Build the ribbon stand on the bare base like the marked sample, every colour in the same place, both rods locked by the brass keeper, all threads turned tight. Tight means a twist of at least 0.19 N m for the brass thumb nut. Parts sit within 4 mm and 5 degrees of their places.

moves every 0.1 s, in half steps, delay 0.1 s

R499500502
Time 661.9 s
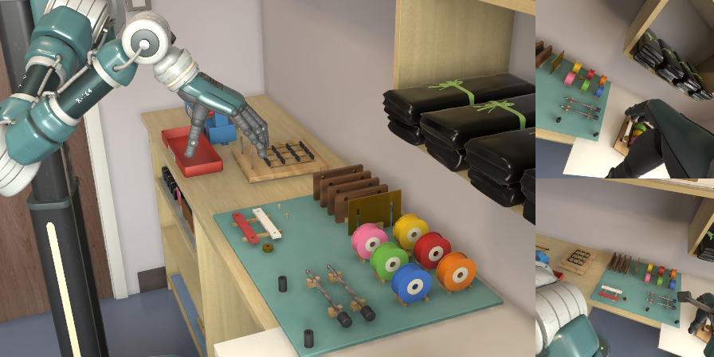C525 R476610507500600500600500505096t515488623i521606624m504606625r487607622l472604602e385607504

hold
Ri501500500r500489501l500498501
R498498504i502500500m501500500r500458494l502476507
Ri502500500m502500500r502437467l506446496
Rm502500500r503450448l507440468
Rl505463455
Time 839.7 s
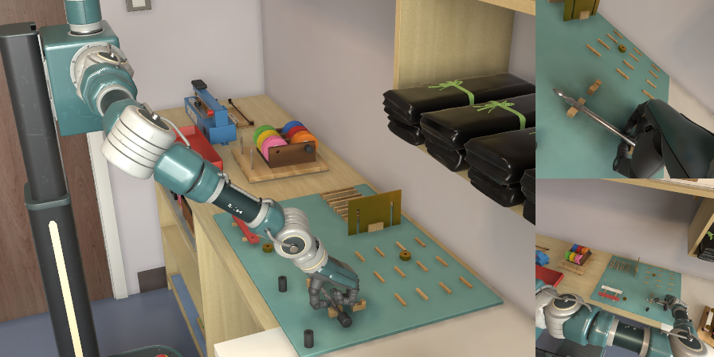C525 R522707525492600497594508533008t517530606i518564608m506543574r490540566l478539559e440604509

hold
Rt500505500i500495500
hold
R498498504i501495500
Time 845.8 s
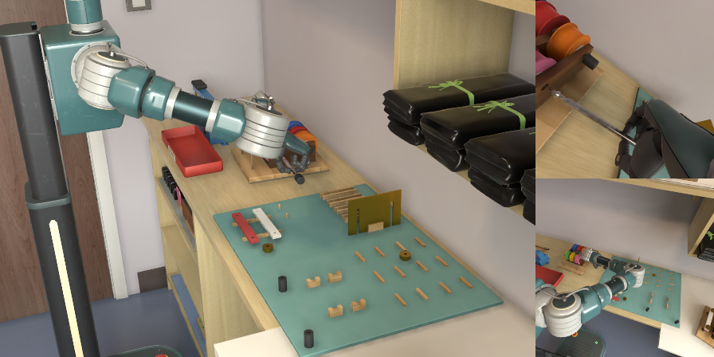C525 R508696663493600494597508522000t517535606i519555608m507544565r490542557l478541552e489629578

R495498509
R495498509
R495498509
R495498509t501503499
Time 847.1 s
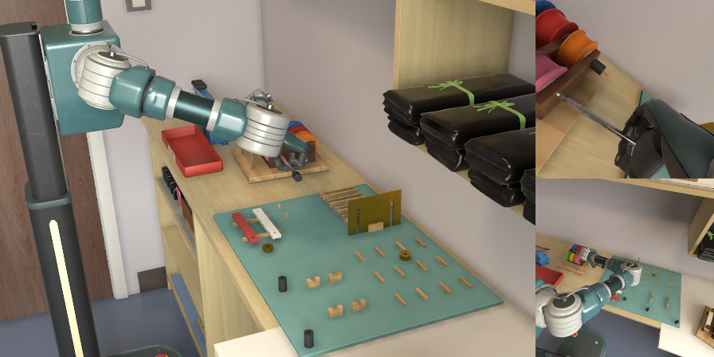C525 R507696667493600494597508522000t518535606i519555608m507544565r490542557l478541552e489630582

R489498535
R489498535
R487498534
R489498535
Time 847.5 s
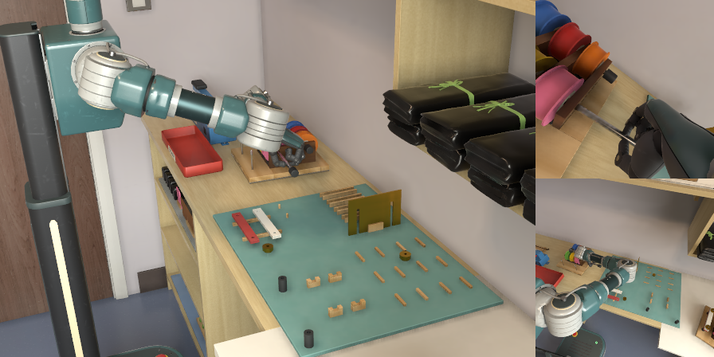C525 R505696674493600494597508522000t518535606i519555608m507544565r490542557l478541552e490631589

R489498535
R489500535
R487500534
R487498534498500499500e497496537
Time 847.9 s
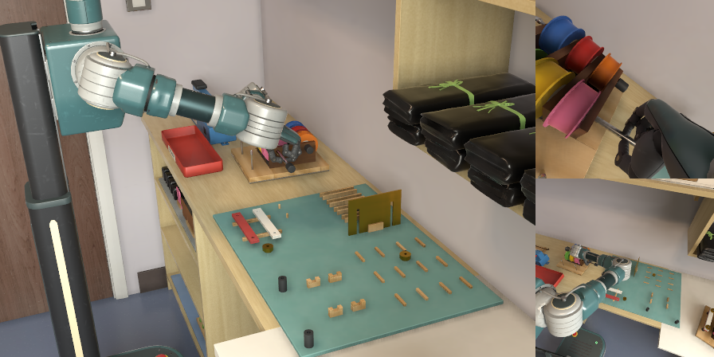C525 R503696682493600494597508522000t518535606i519555608m507544565r490542557l478541552e489632597

R489498535
R490498533
R489498530
R491498522
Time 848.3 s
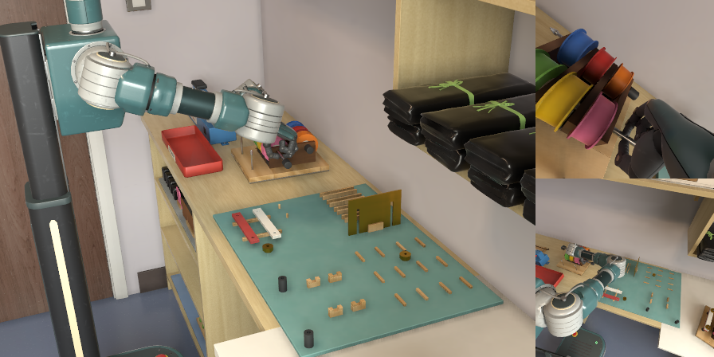C525 R501696688493600493597508521000t518535606i519555608m507544565r490542557l478541552e488632604

R495498511
hold
hold
hold
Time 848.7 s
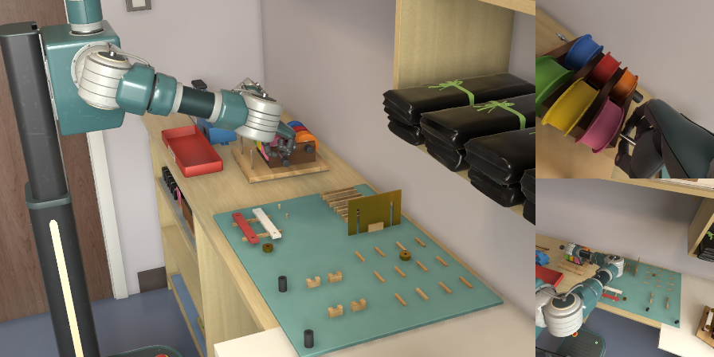C525 R500696691493600493597508521000t518535606i519555608m507544565r490542557l478541552e487632607

Rt501503499
Rt500501500i500499500
Rt500499500i500501500
Rt500499500i500502500
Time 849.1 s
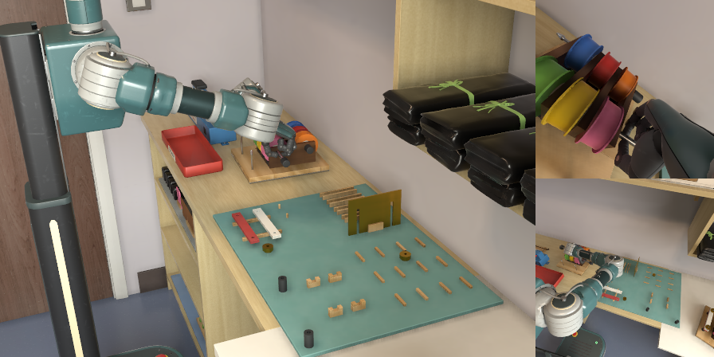C525 R500696691493600493597508522001t518534607i519556609m507544565r490542557l478541552e487632607

Rt500498500
Rt500497500i500502499
Rt500494501i499507500m500500502r500499502l500499501
Rt500497500i499506500m500499505r500499504l500500503
Ri499504500m500500506l500500503
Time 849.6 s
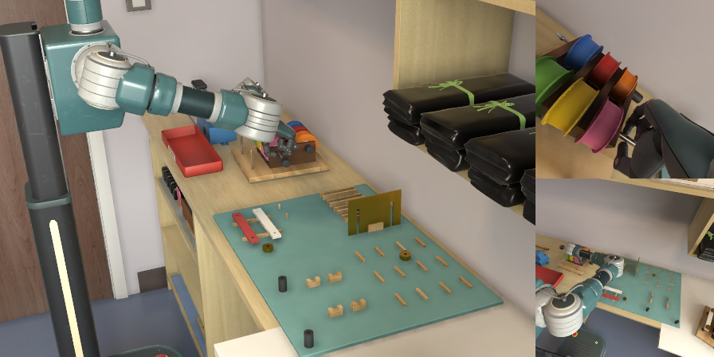C525 R500696691493600493597508522006t517530607i519560608m507544565r490542558l478541552e487632607

Rt500501499m500500506l500499503
R497496501m500500504r500500502l500500503
R498482499r500500502l500500502
R498468490m500500501r500500502l501500502
